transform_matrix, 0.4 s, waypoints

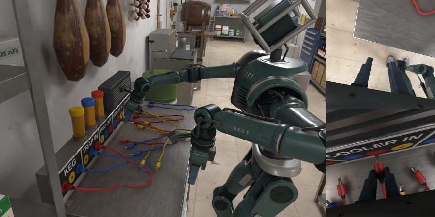R 650 -79 64, 40 2 -92, 1 -100 -1, 16. L 286 379 142, 13 0 -99, 1 -100 0, 32. Base. Camera 273 1003 647, 16 -90 -42, -98 -19 3
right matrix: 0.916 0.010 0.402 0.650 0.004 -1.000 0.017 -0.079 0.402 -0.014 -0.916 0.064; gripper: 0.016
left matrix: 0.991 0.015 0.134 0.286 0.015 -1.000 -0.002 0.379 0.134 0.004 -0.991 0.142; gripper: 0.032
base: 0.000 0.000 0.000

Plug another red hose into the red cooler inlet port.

right matrix: 0.911 0.003 0.412 0.660 -0.004 -1.000 0.015 -0.078 0.412 -0.015 -0.911 0.064; gripper: 0.000
left matrix: 0.991 0.015 0.134 0.287 0.015 -1.000 -0.002 0.379 0.134 0.004 -0.991 0.142
base: 0.001 0.000 -0.001
